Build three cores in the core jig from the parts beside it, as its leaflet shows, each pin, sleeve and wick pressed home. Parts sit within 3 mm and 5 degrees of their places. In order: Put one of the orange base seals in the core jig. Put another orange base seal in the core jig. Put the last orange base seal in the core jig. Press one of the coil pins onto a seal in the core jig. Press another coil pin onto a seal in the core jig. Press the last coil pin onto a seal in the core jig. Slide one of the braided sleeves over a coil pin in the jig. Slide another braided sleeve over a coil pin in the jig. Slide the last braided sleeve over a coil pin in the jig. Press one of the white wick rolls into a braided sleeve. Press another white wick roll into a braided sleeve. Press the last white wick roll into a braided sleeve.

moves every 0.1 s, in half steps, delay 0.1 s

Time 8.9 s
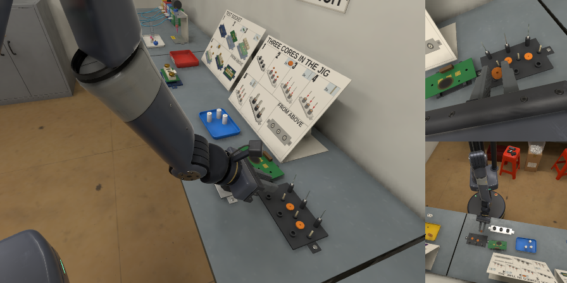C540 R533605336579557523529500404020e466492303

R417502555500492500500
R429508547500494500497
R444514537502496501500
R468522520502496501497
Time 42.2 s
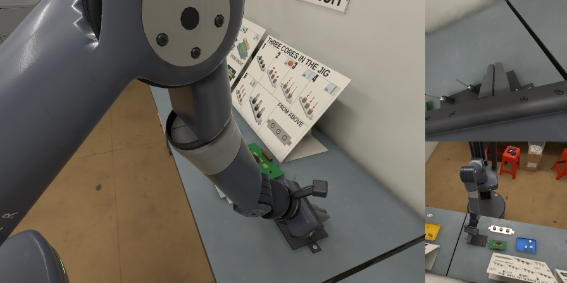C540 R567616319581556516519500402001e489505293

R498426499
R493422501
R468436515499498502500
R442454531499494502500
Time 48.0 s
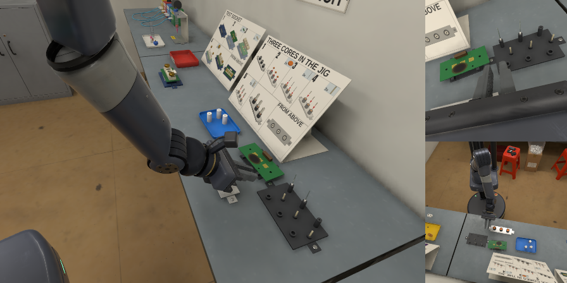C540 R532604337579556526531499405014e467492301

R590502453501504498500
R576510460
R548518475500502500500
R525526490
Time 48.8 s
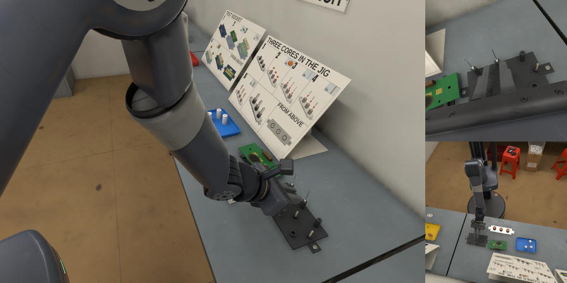C540 R553612329579556524529499404014e482501298

hold
hold
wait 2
R521510504
R542522510
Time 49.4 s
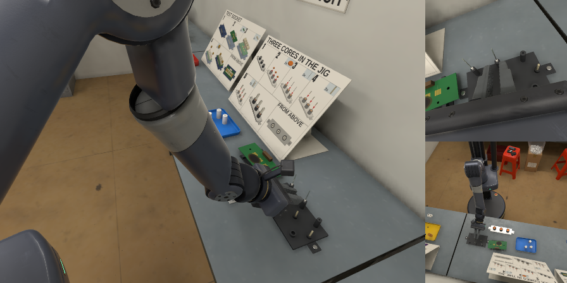C540 R554613330579556524529499404014e483502298

R546520512
R538510510
R521502504
hold
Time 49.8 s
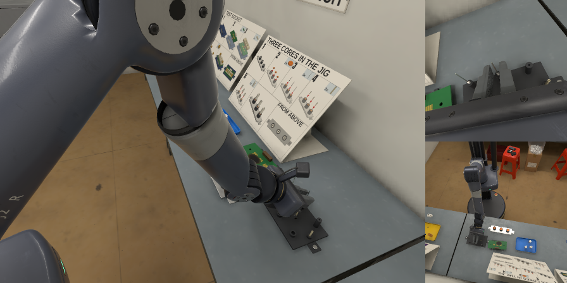C540 R563616332579556524529499404014e487507298

R498498499
R498498499500500500495
hold
R498498499500500500497
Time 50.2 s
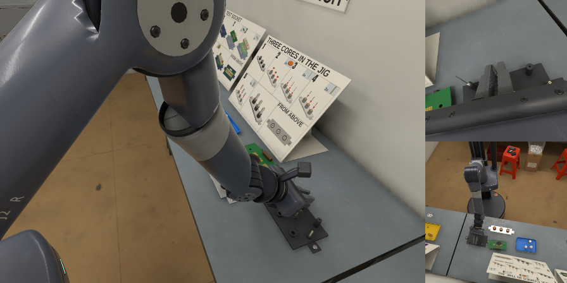C540 R563616332579556524529499404007e487507298

hold
R499498497503500499497
hold
R499498497500500500500
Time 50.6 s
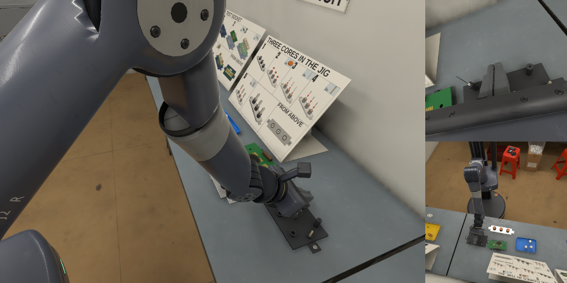C540 R563616332579556525529500404000e487507298

hold
hold
R498472499
R498444499
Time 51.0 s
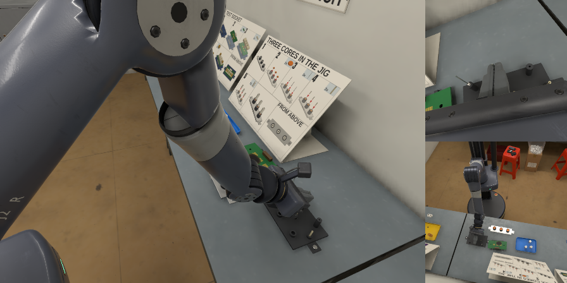C540 R563614332579556524529500404000e486506298

R498428499
R492426503
R467438517
R442456531
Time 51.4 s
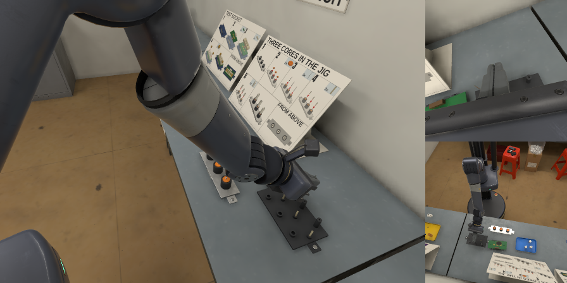C540 R559599334579556525530500404000e478495294

R422476544500498500500
R411490549
R410498551500498500500
R407500552500496500500
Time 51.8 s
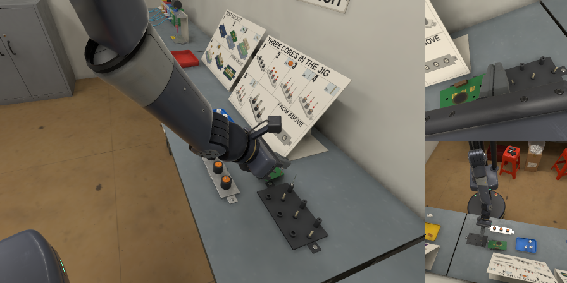C540 R541596345579556526531500405000e466490300

R407500552
R406500554500498500500
R407500552500498500500
R414504547500496500500
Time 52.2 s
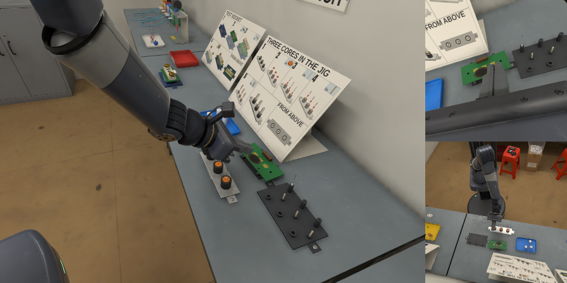C540 R520597356579556527533499406000e455489307

R432512538
R447522530
R469530518
R489534504
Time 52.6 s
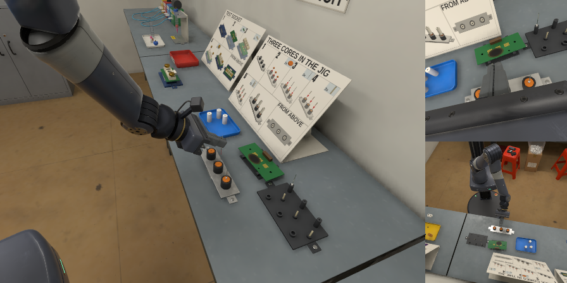C540 R509601363578556528534499406000e449492314

R499536497
R501534498502498501500
R501522498
hold
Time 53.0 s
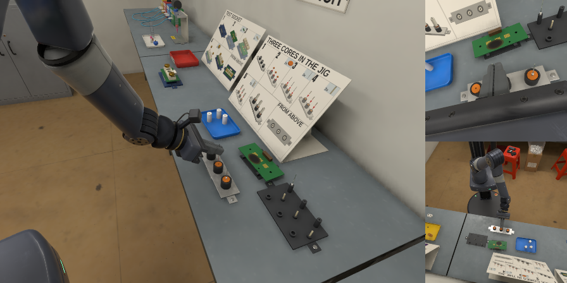C540 R509608363578556529534500406000e451497318

hold
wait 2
R500500496
R500502496
hold
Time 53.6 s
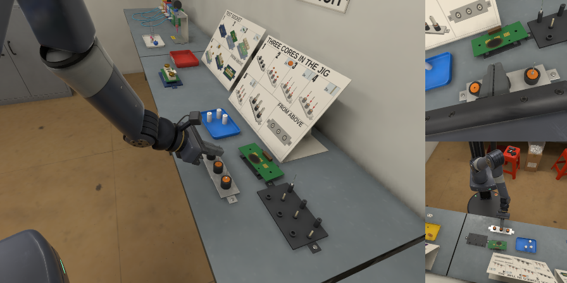C540 R509609363578556529535500406000e451498318

hold
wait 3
R501502498
R501508498
R501514498
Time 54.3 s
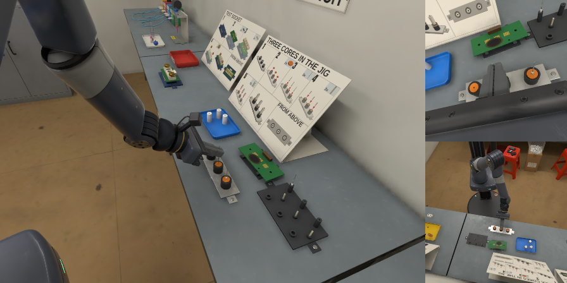C540 R509610363578556529534500406000e451498319

R499518497
R498524499
R498526499
R499522497
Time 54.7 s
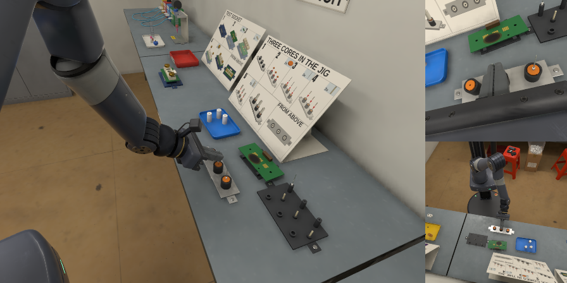C540 R509615363578556529534500406000e452502322

R501514498
hold
R501512498
hold
hold
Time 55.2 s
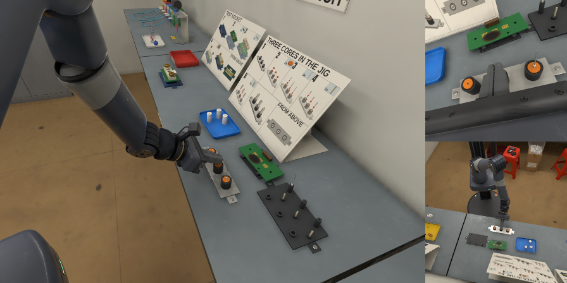C540 R509615363579555529534500406000e452504323

R501506498
R501502498498500504514
R501500498
hold
hold
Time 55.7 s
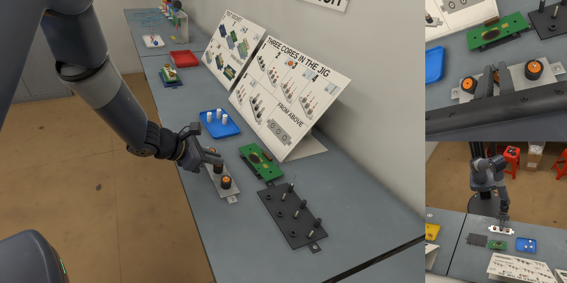C540 R509616363578556528534500406014e452503322

hold
hold
R482478491
R470458485
R478452487
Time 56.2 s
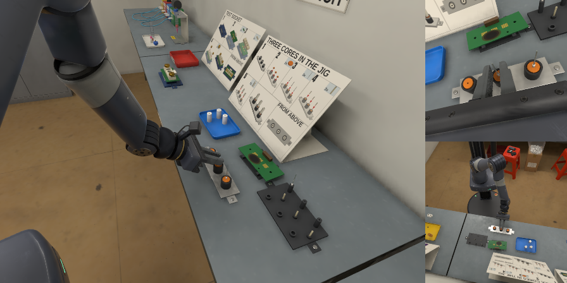C540 R506613362578556528534500406014e449499320

R499460488
R533470479
R566478466
R589486453
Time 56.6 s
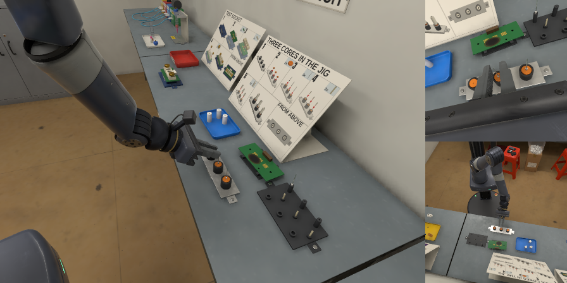C540 R509605359578556528534500406014e452493313

R595494449
R596498447501500498500
R593498448
R587502452
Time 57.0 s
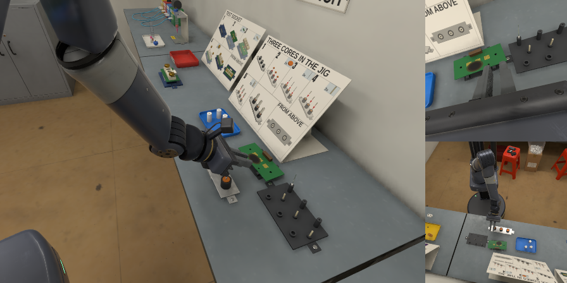C540 R530604348578556529534500406014e466494305

R575510457
R549518473
R527524487
R520528501
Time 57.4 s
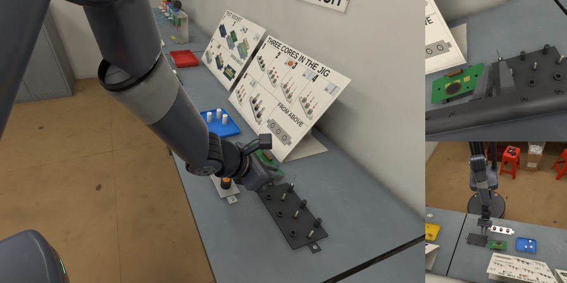C540 R544607341578556529534500406014e475498302

R523530507
R516518504
hold
hold
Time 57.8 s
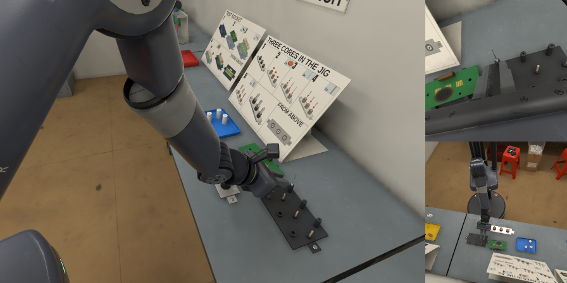C540 R548612342578556528534500406014e478502304

R498498499
hold
hold
R513506502
R526514506
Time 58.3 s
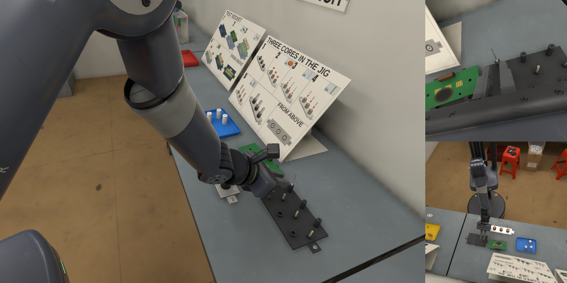C540 R548612342578556528534500406014e479503304

R533518510
R532514512
R527508509
R521502506
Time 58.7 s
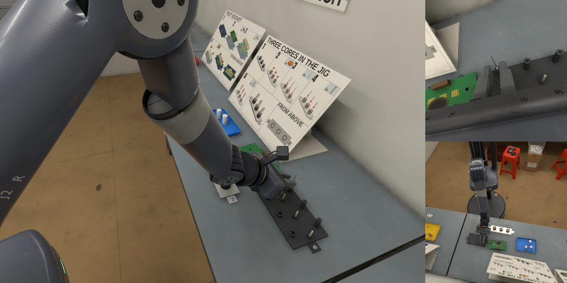C540 R556616345578556528534500406014e482508305

R511500501
hold
hold
R500498500500500500495
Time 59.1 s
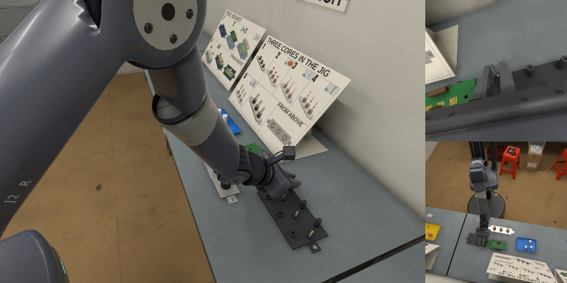C540 R558616345578556528534500406014e483509305

hold
R499498497
R497498496500500500497
hold
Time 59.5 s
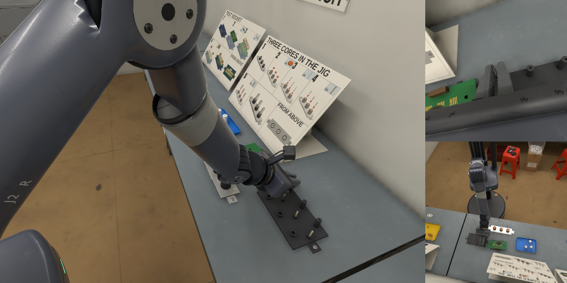C540 R558616345578556528534500406001e483508305

R499498497500500500497
hold
hold
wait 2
R498472499
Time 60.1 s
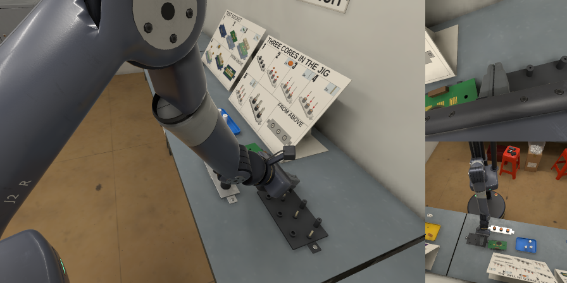C540 R558616345578556528534500406000e483508305

R498444499
R498426499
R492424503
R467436517
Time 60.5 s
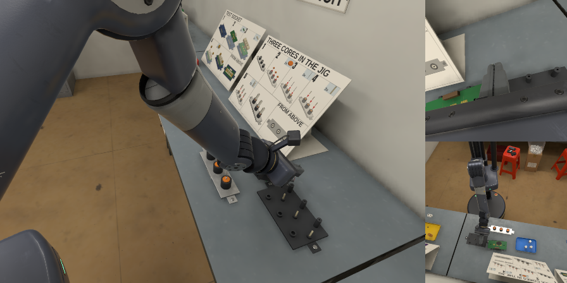C540 R557602346578556529534500406000e477498300

R438458534
R419478547
R411490552
R409498553
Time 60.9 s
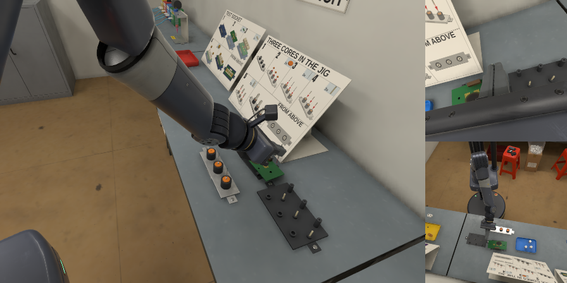C540 R541597355578556529535500406000e466493304

R406498554
R407498552
R409500553
R412502550
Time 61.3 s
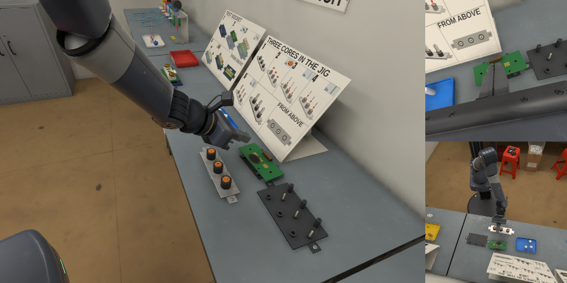C540 R521596367578556529535500406000e454492312

R416504547
R428512542
R445520530
R470528516
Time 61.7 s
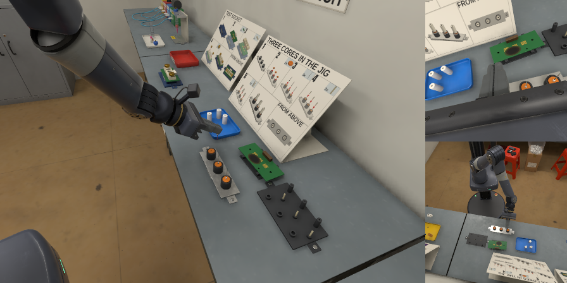C540 R505599377578556528534499406000e445495318

R489534504
R499538497
R501536498
R501522498
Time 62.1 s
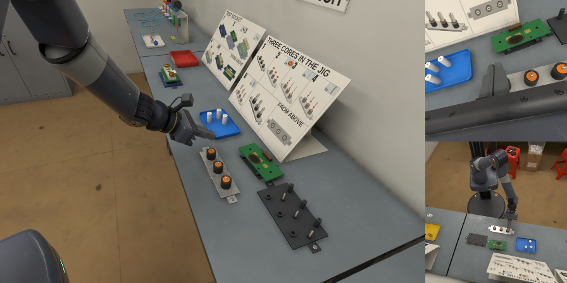C540 R504607377578556528534500406000e445501323

hold
hold
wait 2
R501502498
R501506498
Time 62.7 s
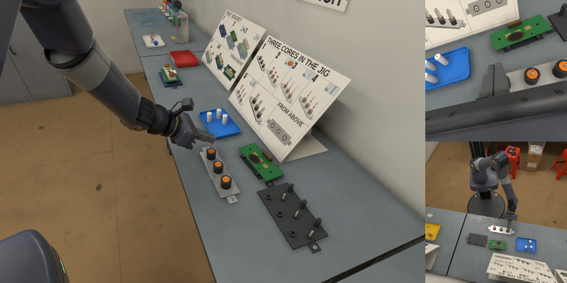C540 R504608377578556528535500406000e446501323

R501508498
R499508497
R499514497
R499520497
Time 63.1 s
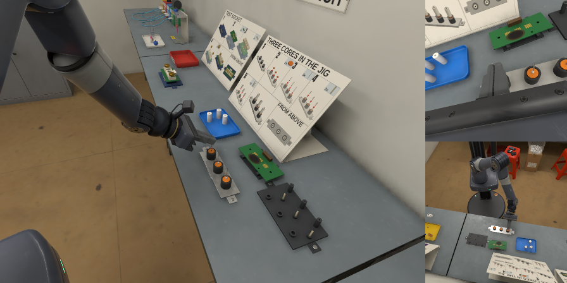C540 R504611377578556528534500406000e446503325

R501522498
R499520497
R499518497
R499512497
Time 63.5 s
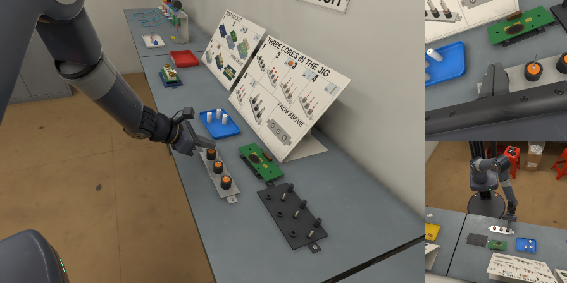C540 R504615377578556528534500406000e447507327

R499512497
hold
hold
R501506498
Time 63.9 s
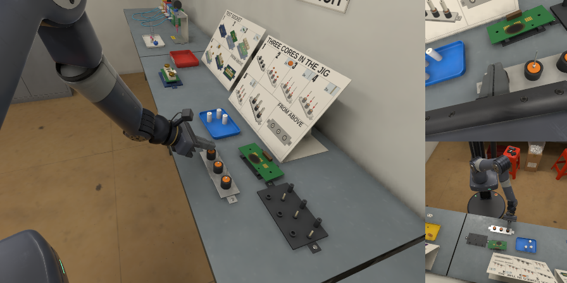C540 R504615377579554529534500406000e446507327

R501500498499500502514
hold
hold
R500496496
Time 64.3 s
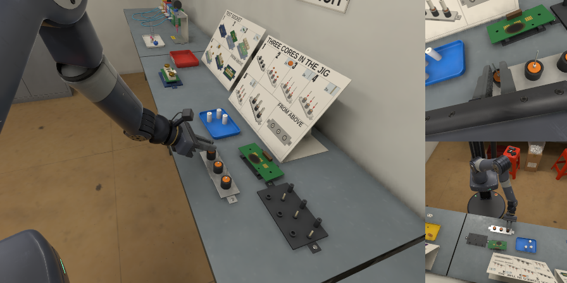C540 R504616378579555528534499406014e447507327

hold
hold
hold
R483480494
R470460487
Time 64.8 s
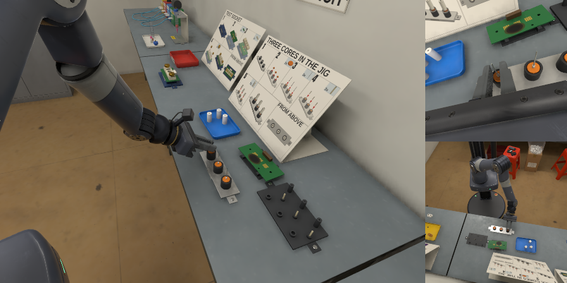C540 R503615377578555528534499406014e446505326

R475456487
R493462487
R515468474499502502500
R536476451499504502500
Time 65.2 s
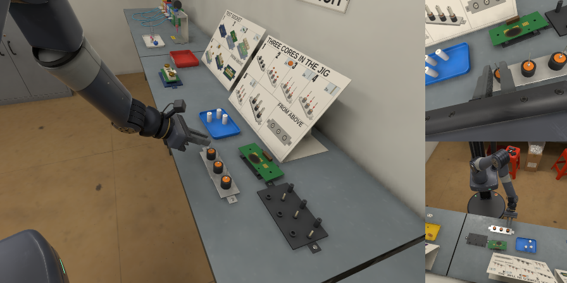C540 R500606375578555528534499406014e444498321

R552486432500506500500
R559492422500508500500
R562496417502508501500
R563498413502508501500
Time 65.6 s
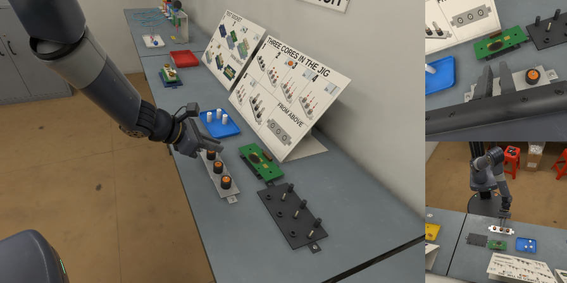C540 R511604360579556524530500405014e452494314

R566498412500508500500
R563498418500508500500
R563500415500508500500
R563500413500508500500
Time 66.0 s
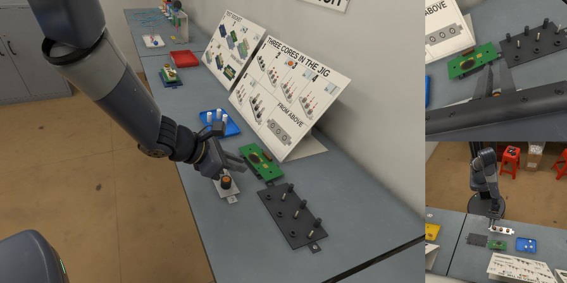C540 R525604342580556520524500403014e462492305

R563498413500508500500
R563498413499508502500
R559500418500508500500
R557506421498508499500
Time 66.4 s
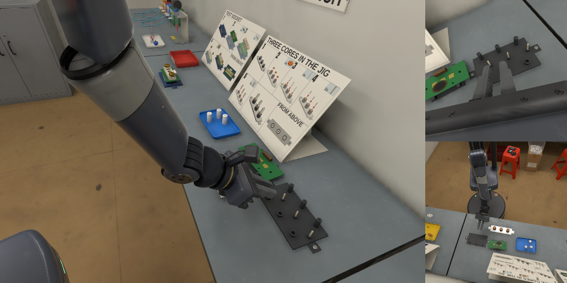C540 R539604323581557515518500402014e472491295

R546516436500506500500
R536524451500506500500
R521534475
R513538493
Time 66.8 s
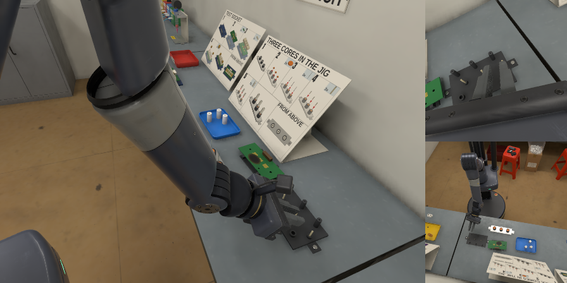C540 R548608311581557511514500401014e480495291

R515538501
R520532501
R515518501
hold
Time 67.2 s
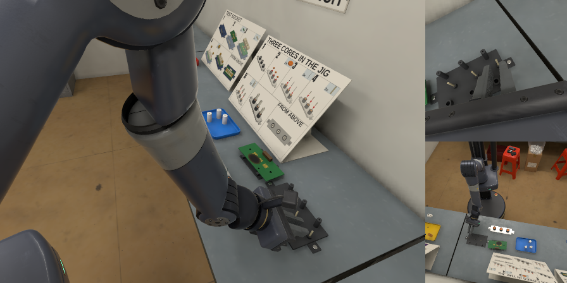C540 R552616311581557511514500401014e485502293

hold
hold
hold
R513516500
R526530502
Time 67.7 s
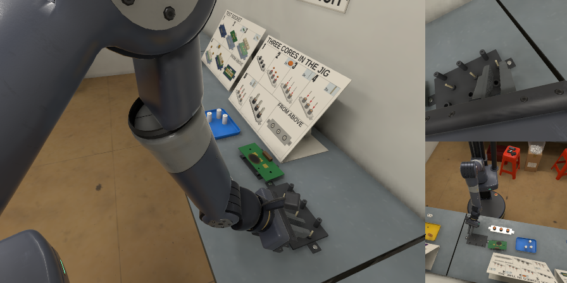C540 R553616311581557511514500401014e487503293

R528530503
R523522503
R513512502
hold
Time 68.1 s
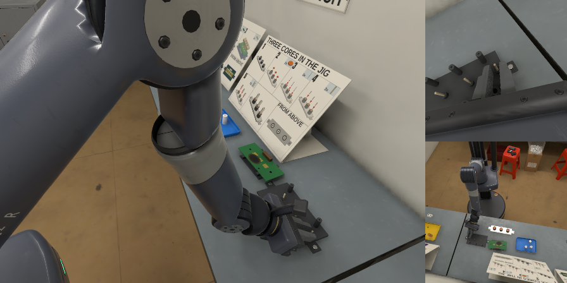C540 R559623312581557511514500401014e491509294

hold
R497498496500500500495
R499500497
R498500499500500500496
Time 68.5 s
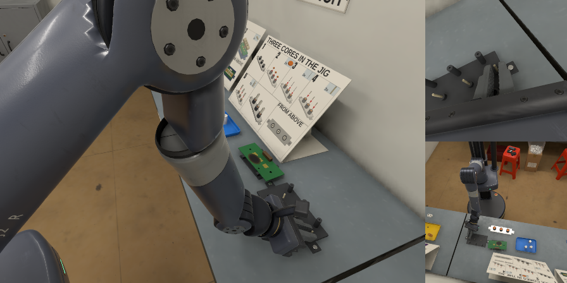C540 R559623312581557511514499401008e491509294

R498498499500500500497
hold
R501498503500498500497
hold
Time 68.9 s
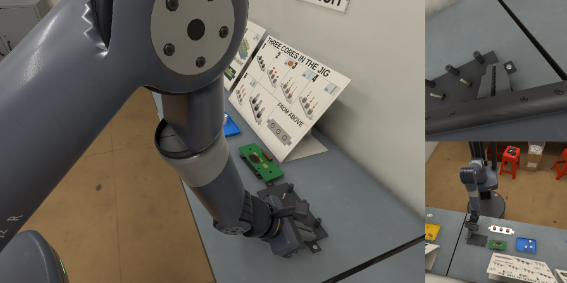C540 R558623311581558511513499401003e491508294

hold
R503498504501500498504
hold
R502498505
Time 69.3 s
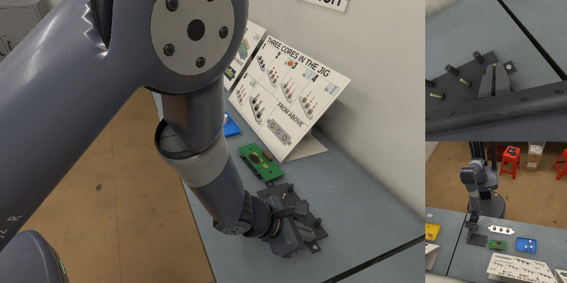C540 R558623311581557510513499401003e491509294

hold
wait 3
R502470505
R502442505
R497408510502498496504
